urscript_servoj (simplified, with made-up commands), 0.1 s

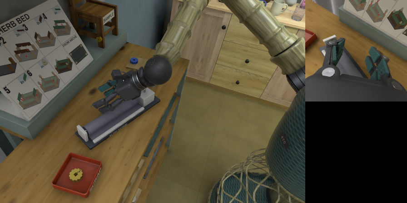R joints 126 33 56 112 59 61 94, 846 -88 111, 77 -4 -63, -5 -100 0, 69. Torso joints 468. Camera 710 479 686, -5 -70 -71, -100 -1 8
servoj([2.1950, 0.5733, 0.9824, 1.9532, 1.0231, 1.0581, 1.6407])
rq_move(97)
set_torso([0.468])

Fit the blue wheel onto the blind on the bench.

servoj([2.2249, 0.6694, 0.9491, 2.0034, 1.0110, 1.0571, 1.6182])
